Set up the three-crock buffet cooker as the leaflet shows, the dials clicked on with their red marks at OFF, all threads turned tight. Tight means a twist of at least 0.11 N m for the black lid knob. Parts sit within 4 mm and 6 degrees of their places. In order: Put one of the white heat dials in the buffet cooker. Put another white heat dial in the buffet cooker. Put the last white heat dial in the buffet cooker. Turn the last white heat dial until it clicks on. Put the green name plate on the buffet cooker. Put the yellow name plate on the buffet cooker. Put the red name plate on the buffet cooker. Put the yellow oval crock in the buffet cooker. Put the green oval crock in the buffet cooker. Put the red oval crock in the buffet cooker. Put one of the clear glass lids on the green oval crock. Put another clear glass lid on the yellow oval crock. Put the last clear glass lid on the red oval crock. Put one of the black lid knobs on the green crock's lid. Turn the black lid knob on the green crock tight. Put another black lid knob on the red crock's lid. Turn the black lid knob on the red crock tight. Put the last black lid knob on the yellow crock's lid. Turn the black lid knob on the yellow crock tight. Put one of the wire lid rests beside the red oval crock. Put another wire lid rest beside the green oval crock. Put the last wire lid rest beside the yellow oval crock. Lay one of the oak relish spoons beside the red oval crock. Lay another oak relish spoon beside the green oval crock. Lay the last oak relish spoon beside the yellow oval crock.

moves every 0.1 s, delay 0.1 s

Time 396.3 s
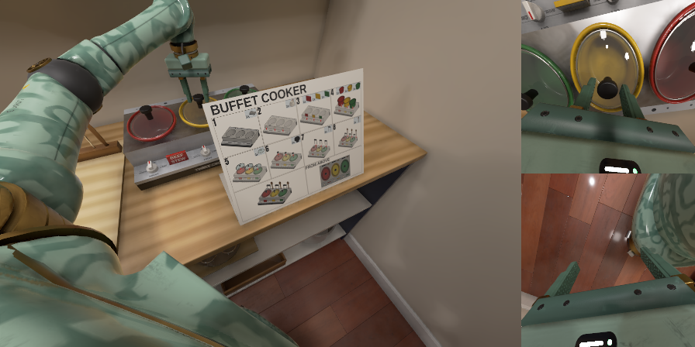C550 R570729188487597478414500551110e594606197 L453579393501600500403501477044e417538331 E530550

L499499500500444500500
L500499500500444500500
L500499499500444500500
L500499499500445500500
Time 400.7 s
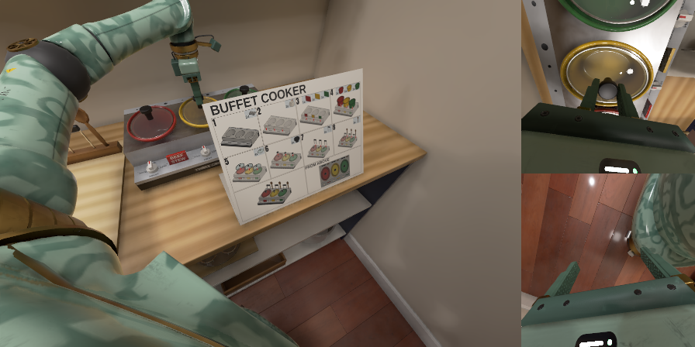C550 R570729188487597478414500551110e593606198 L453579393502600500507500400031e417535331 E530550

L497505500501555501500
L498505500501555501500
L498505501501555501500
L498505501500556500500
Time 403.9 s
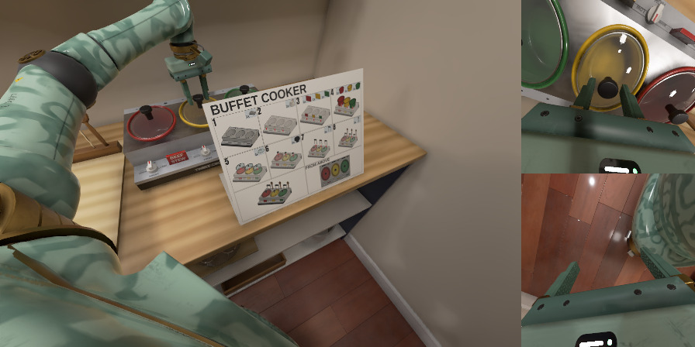C550 R570729188487597478414500551110e594606197 L453579393501600500434501425044e417537331 E530550

L500499499500444500500
L500499499500445500500
L500500500500445500500
L500500500500445500500e500491500
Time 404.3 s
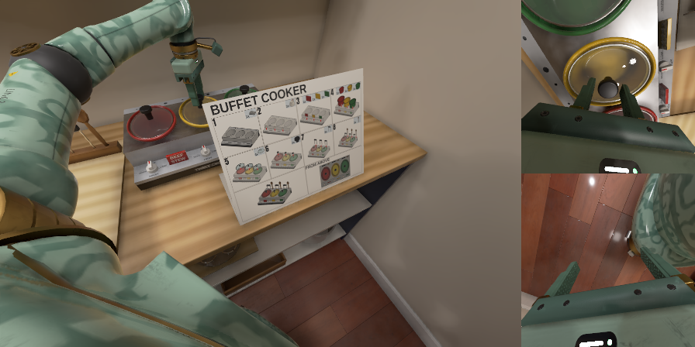C550 R570729188487597478414500551110e594606197 L453579393501600500511500401044e416534331 E530550

L500499500500444500500
L499499499500445500500
L499499499500444500500
L500500500500445500500
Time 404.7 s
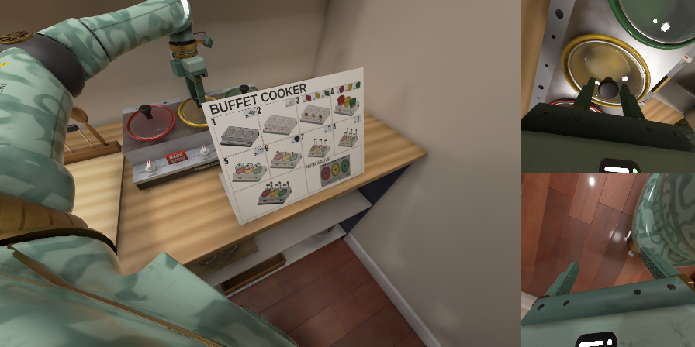C550 R570728188487597478414500551110e594605197 L453579393501600500582499442044e416531330 E530550

L500499500500445500500
L500499499500444499500
L500499499500445499500e500491499
L499500500500445500500
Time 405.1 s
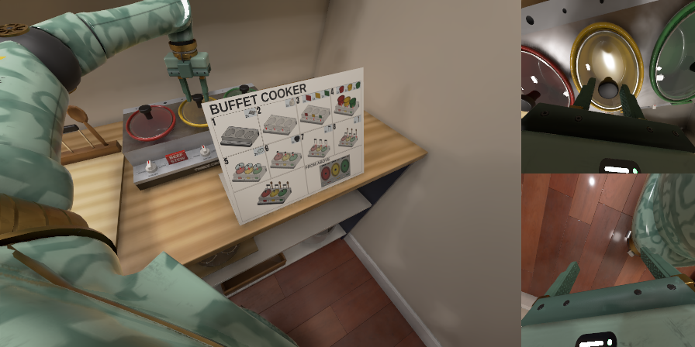C550 R570729188487597478414500551110e594605197 L453579393502600500598499521044e416528330 E530550

L500499500500444500500
L500500500500444500500
L500499500500445500500
L500499499500444500500
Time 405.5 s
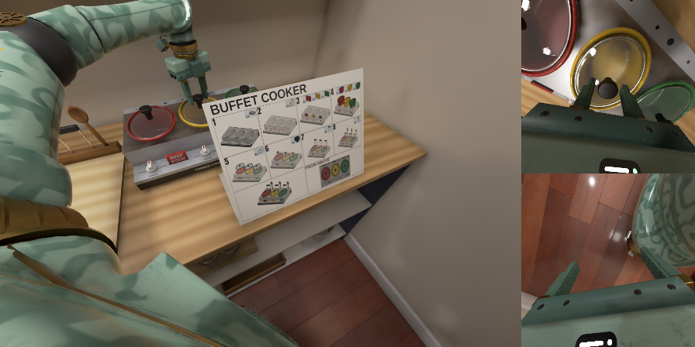C550 R570729188487597478414500551110e594606197 L453579393501600500550500586044e417525330 E530550

L500499499501456500500
L500499500501479500500
hold
hold
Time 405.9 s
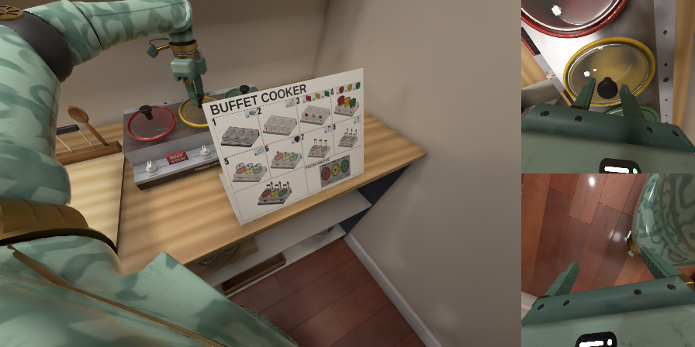C550 R570729188487597478414500551110e594606197 L453579393501600500512500599044e417524330 E530550

L500500499
hold
hold
L500499500500500500460
L500499500500500500460
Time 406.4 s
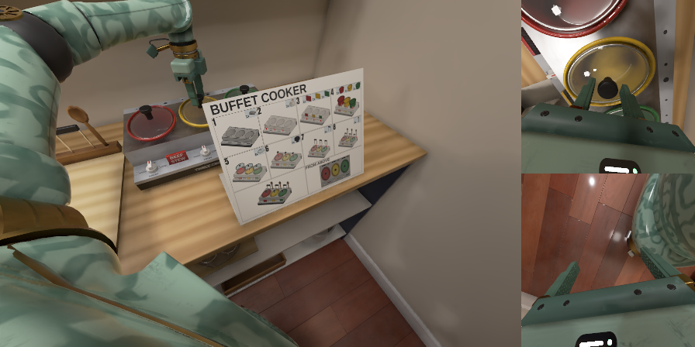C550 R570729188487597478414500551110e594606197 L453579393501600500513500599042e417524330 E530550

L500500499500500500460
L499500500500500500490
L500500500499513500490e501498500
L500501499500535500490
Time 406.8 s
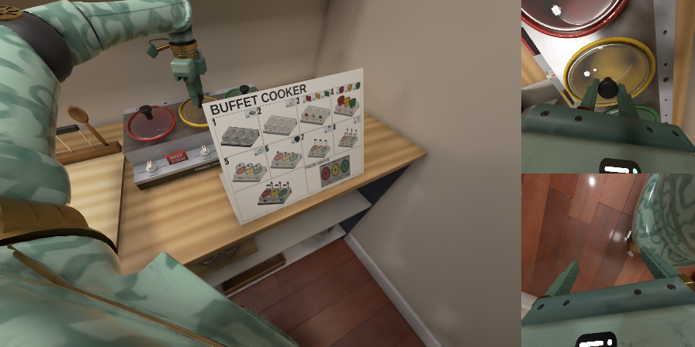C550 R570729188487597478414500551110e594606197 L453579393501600500520500598032e417524330 E530550

L500502499500550500500
L499502499499555500500
L499503500499555501500
L499504499500556501500
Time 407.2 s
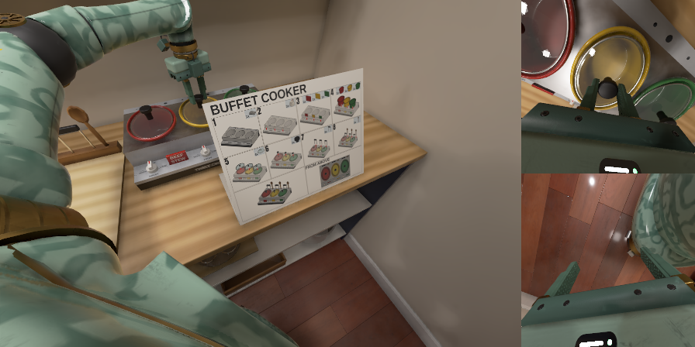C550 R570729188487597478414500551110e594606197 L453579393502600500584498555032e416527330 E530550

L499504499500555501500
L499505499499555501500
L499506499499556501500e500505500
L499506499500555501500
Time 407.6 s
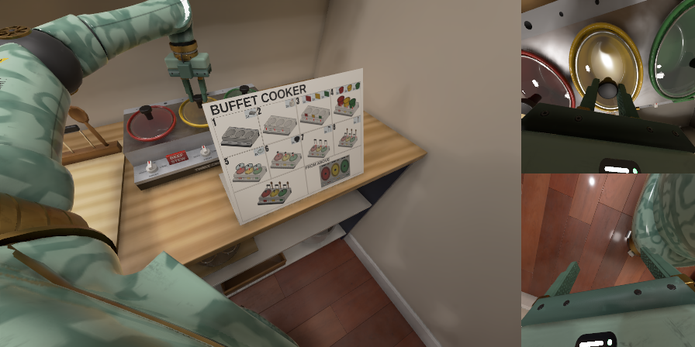C550 R570729188487597478414500551110e594606198 L453579393502600501597498476032e416530331 E530550

L499506499500556501500
L498506499500556501500
L498506499500556501500
L498506499500556501500
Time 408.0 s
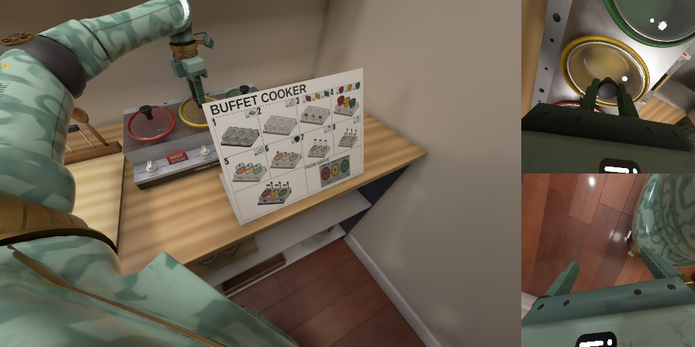C550 R570729188487597478414500551110e594606198 L453579393503600500547499412032e416532331 E530550

L498506499500555501500
L498506500501556501500
L498506500501556501500
L498506500501555501500
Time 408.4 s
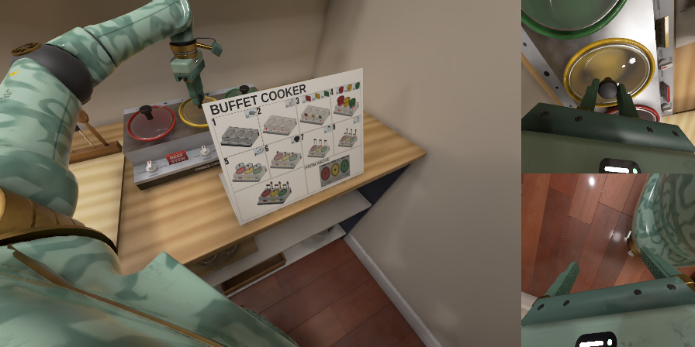C550 R570729188487597478414500551110e594606198 L453579393502600499467500406032e417535332 E530550

L498506500501556501500e497506498
L498506500501556500500
L499506500500555500500
L499506500500555500500
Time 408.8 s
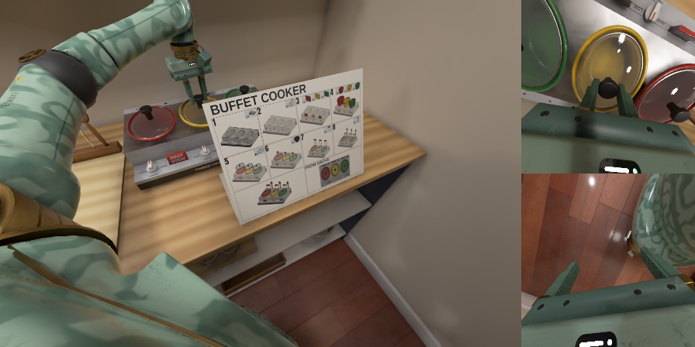C550 R570729188487597478414500551110e594606198 L453579393501600500408501461032e417538332 E530550

L499506500500556499500
L499506500500557500500
L499506500500556500500
L499506500499555499500
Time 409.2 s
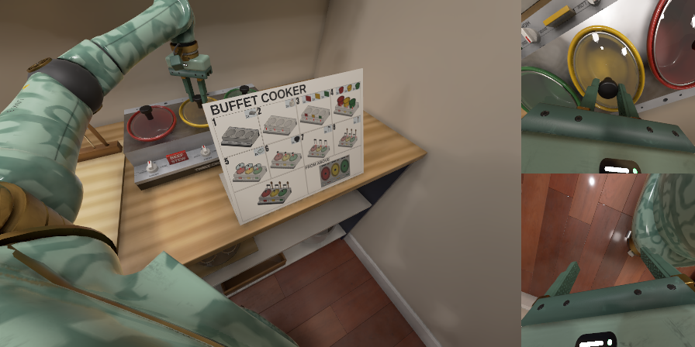C550 R570729188487597478414500551110e594606198 L453579393501600500409501542032e418541332 E530550

L500506500499556500500
L500506500500556500500
L500506500499543499500e500505500
L500506500499522500500
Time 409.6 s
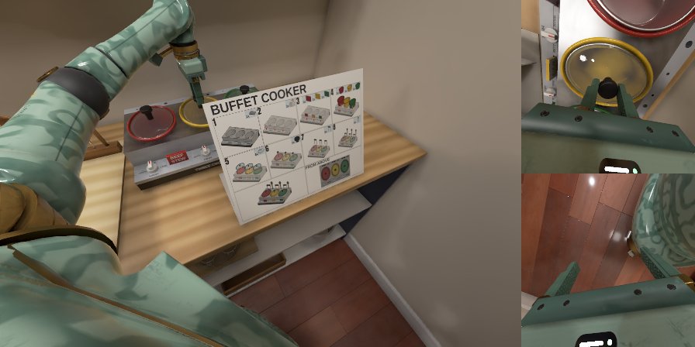C550 R570729188487597478414500551110e594606198 L453579393501600501463500593032e418543332 E530550

hold
hold
hold
L500506500499500500512
hold
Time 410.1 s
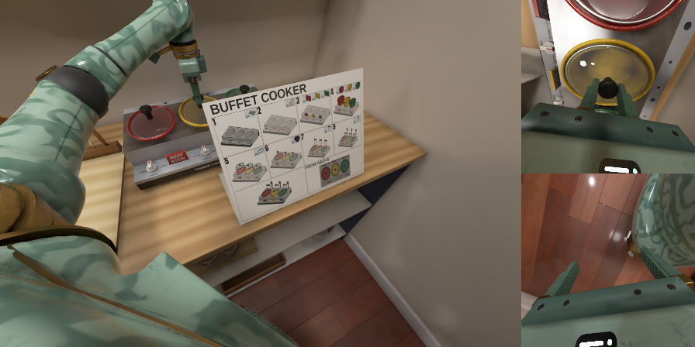C550 R570729188487597478414500551110e594605197 L453579393501600501468500595032e418543332 E530550

hold
L500500499
L500498498500487500500
L500498499500466500500
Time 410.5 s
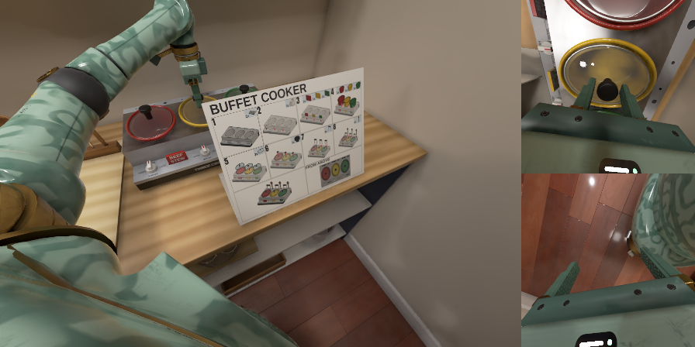C550 R570729188487597478414500551110e594605197 L453580393501600500466501594044e418543332 E530550

L500498500500450500500
L500498500501445500500
L499498500501444500500
L499498500500444500500
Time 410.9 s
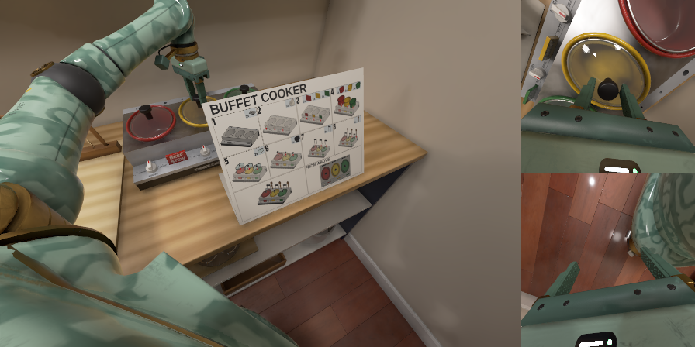C550 R570729188487597478414500551110e594605197 L453579393501600500412501547044e417540331 E530550

L500498500500445500500
L500498500500444500500
L500498500500445500500
L500499499500445500500
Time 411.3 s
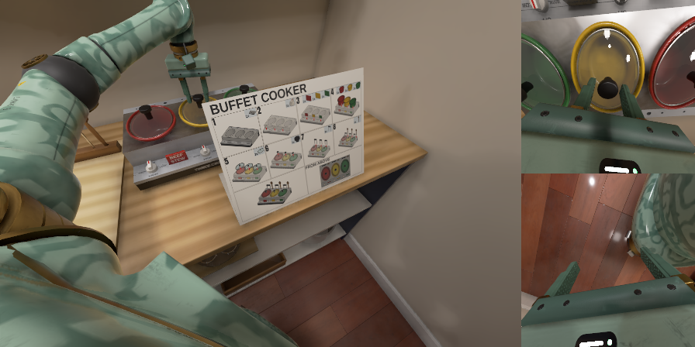C550 R570729188487597478414500551110e594605197 L453579393501600500406501467044e417538331 E530550

L500500499500444500500e499491500
L500500500500444500500
L500499500500445500500
L500499500500444500500
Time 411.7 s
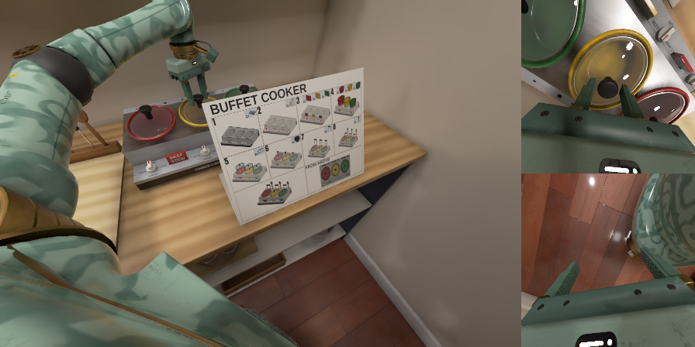C550 R570729188487597478414500551110e594605197 L453579393501600500461500408044e416535331 E530550

L499499499500445500500
L500499499500445500500
L500500500500444500500
L500500500500445500500e501491500
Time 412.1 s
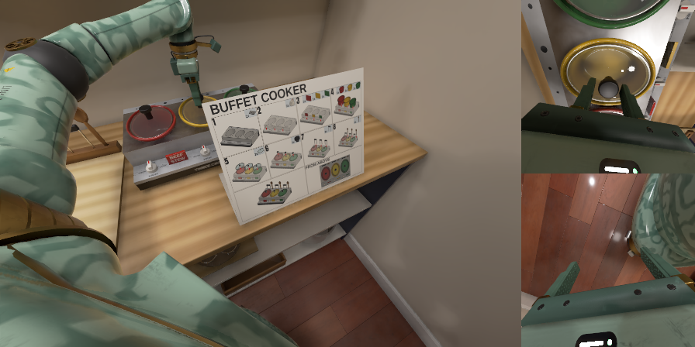C550 R570729188487597478414500551110e594605197 L453579393501600500542499409044e416532331 E530550

L500500500500444500500
L500499499501444500500
L500499499500445499500
L499499500500445499500
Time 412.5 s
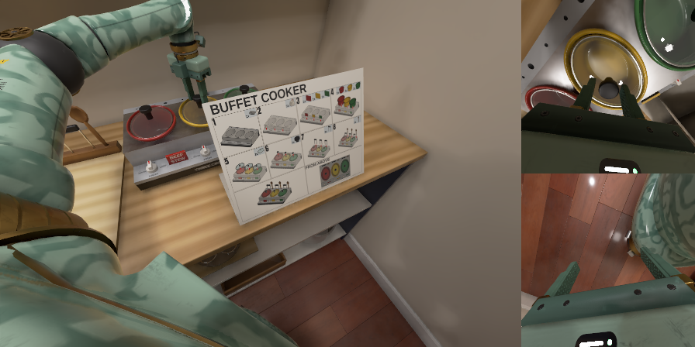C550 R570729188487597478414500551110e594605197 L453579393501600500595499470044e416529330 E530550

L500499500500445500500
L500499500500445500500
L500500499500445500500e500491498
L500500499500445500500
